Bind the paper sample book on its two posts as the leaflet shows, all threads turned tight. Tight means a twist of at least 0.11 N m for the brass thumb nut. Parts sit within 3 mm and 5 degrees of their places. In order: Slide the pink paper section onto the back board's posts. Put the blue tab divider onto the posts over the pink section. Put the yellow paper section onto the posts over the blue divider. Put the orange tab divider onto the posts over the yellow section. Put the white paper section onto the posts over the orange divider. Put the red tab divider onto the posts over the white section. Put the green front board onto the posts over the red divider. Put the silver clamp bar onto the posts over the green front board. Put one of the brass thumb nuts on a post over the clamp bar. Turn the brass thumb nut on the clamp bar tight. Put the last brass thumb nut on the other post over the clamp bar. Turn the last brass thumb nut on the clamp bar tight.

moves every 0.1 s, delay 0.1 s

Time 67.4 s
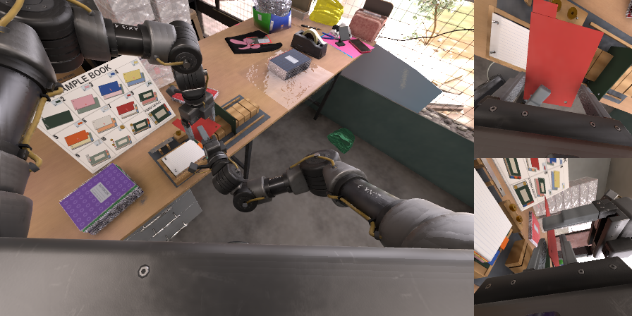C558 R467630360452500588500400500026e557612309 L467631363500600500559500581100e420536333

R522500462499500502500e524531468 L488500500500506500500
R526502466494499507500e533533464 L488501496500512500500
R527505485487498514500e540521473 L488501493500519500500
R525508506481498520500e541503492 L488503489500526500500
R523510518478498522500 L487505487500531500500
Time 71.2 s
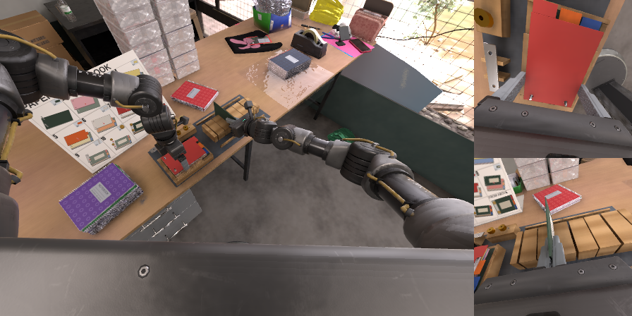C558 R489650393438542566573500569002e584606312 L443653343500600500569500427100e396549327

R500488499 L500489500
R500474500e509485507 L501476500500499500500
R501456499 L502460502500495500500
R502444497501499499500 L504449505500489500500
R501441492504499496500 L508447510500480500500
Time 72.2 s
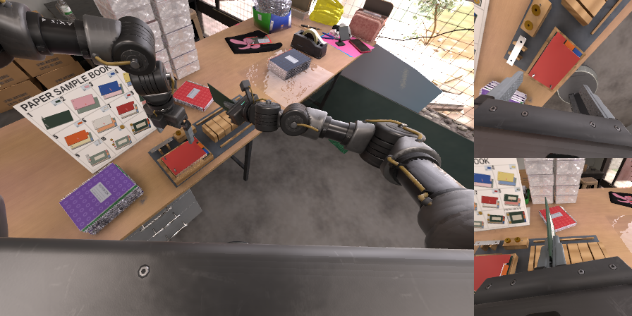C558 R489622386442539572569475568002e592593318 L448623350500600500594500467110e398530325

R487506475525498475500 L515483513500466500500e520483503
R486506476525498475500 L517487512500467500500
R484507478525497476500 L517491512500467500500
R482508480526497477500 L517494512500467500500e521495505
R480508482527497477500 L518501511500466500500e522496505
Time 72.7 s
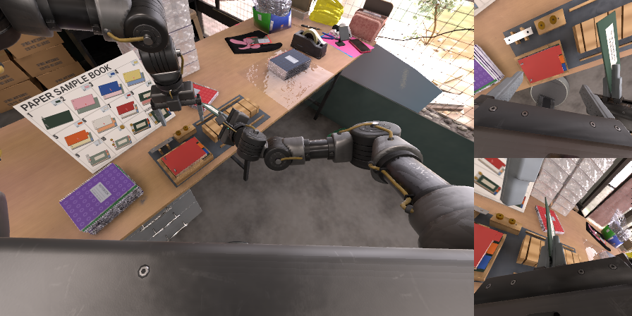C558 R482625374452527583544425550002e582595320 L456614357500600500597500523110e407524327

R478507482527497477500e451516495 L519508510500467500500
R476506482526498479500e457527485 L519517508500469500500
R475506482524498481500e464534477 L518522507500471500500
R476505483519498485500e473531477 L515521505500477500500
R479503485514498490500e482524480 L511517503501484500500
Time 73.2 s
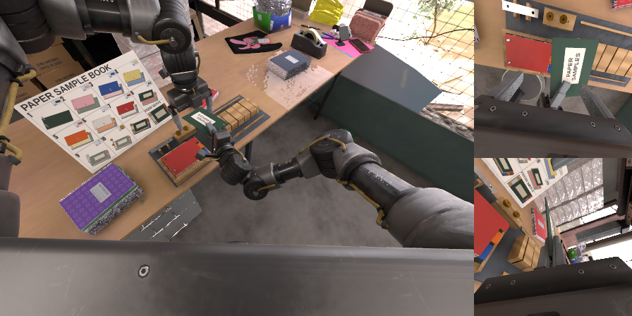C558 R472629365454507588510401513002e561604316 L465619362500600500571500571110e417528331

R486501490508498495500e490514488 L506509501501492500500
L502504500
hold
hold
hold
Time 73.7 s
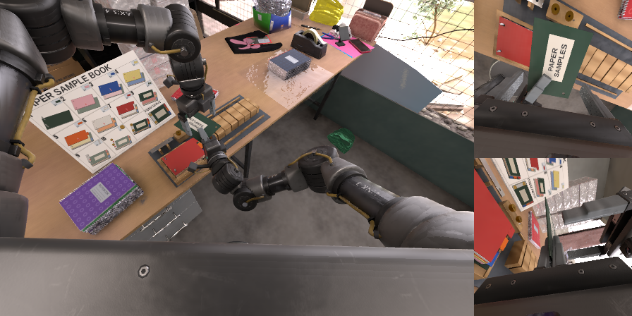C558 R466630361452500588500400500002e556610310 L468624363500600500560500580110e420532332

L500506499
Re503504497 L500513498500499500500
L500515498
L500512500
L500509500
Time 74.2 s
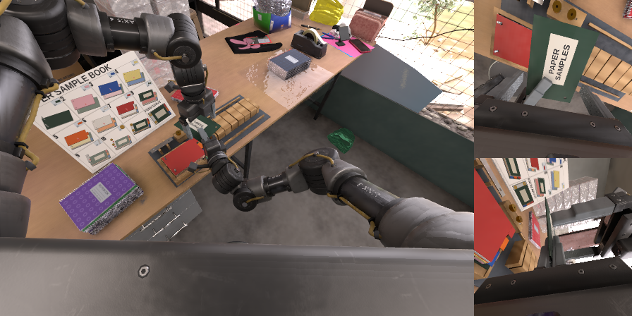C558 R466630361452500588500400500002e557611310 L468629362500600500559500581110e420535333

R500500500 L500508500500500500482
L500505500
hold
hold
R500499500500500500524
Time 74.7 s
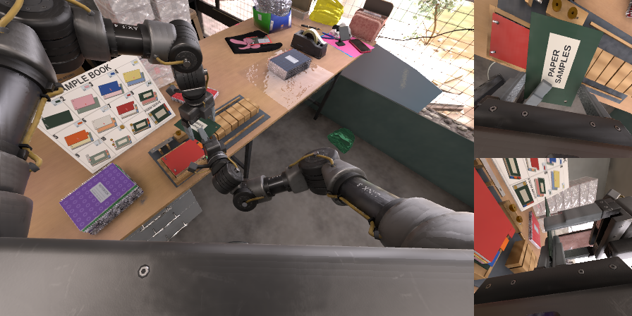C558 R466630361452500588500400500002e557611310 L468631362500600500559500581100e420537333

hold
hold
hold
R501500499 L499500500
R503500495 L496500501
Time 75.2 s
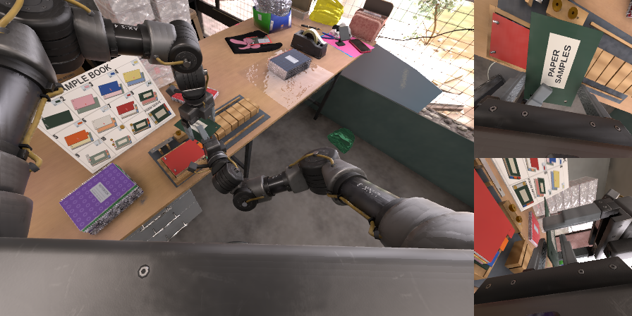C558 R466630361452500588500400500026e557611310 L468631362500600500559500581100e420537333

R505500490e506508493 L491500502500501500500
R508500485e510514488 L489500501500504500500
R511500481e513519483 L488500499500508500500
R514500476e516522478 L488502495500516500500
R517499473500500500534e520525474 L488503491500523500500
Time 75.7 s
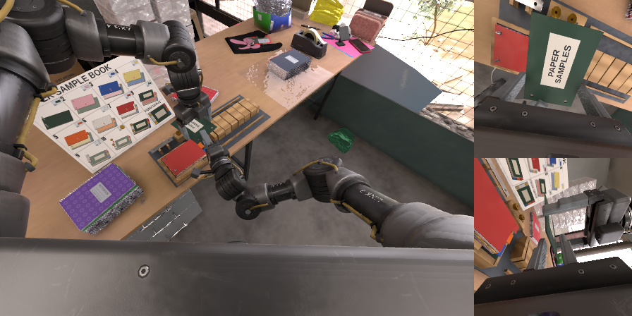C558 R470630354452500588500400500026e560616306 L463631362500600500565500576100e417537332

R523498477500499500500e530522475 L488503487500529500500
R529496485500497500500e540516479 L486504486500533500500
R533495498501495500500e548503489 L485504485500535500500
R533494509501494500500e549490502 L485505485500535500500
R533494517501494501500e548479512 L485504485500535500500
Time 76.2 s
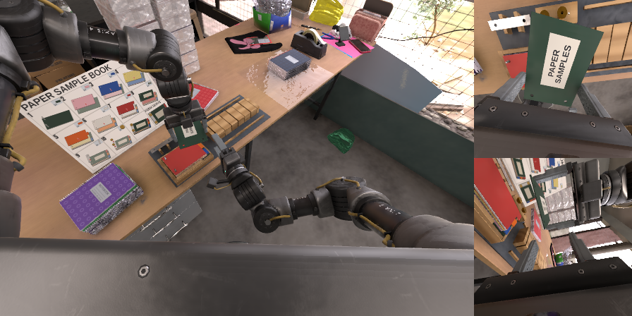C558 R484628348448501585499400500060e581623297 L456634355500600500596500528100e409534330

R532493518500493501500 L485505485500535500500
R532493518500493500500 L485505485499535500500
R531493517500493500500 L485506485500535500500
R531495516500494500500 L485510485500536500500
R528495515500495500500 L486515486500535500500
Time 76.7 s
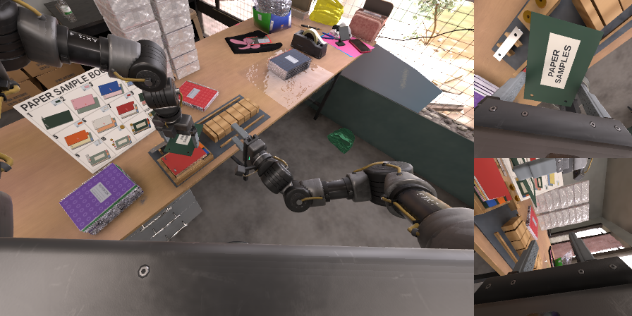C558 R499625357439500579500400500060e601609302 L449637348500600500595500469100e402533328

R523495513500496500500 L486522488500533500500e488517498
R519496511500496500500 L488526490500531500500e485526498
R514497508 L490525492500525500500e487530498
R510497506500497500500 L493519495500517500500
R506499503 L496510498500509500500
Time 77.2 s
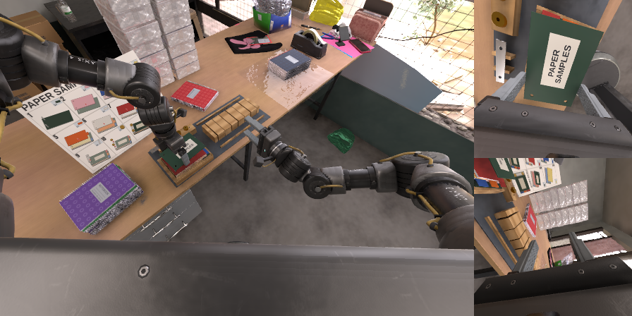C558 R508623362434500575500400500060e611601303 L444648343500600500571500429100e397543327

hold
L500500500
hold
hold
L500502499
L500505499
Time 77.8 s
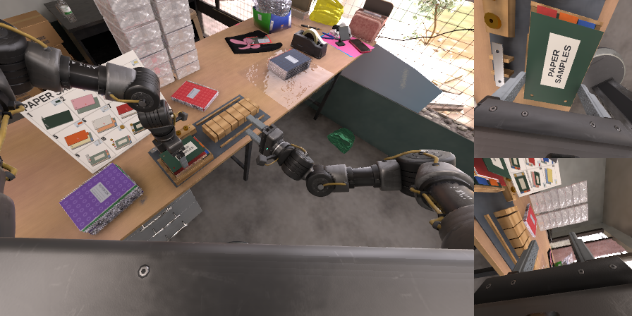C558 R509623362434500575500400500060e612601303 L443649343500600500569500427100e396544327

L500507499
L500507500
L500508500
L500509500
L500507500
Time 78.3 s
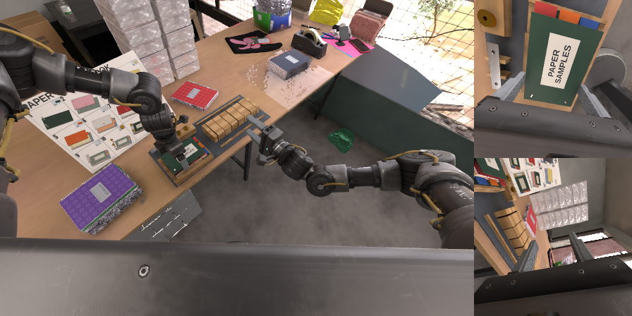C558 R509623362434500575500400500060e612601303 L443653343500600500569500427100e397547327

hold
hold
L500500500500500500510
hold
hold
hold
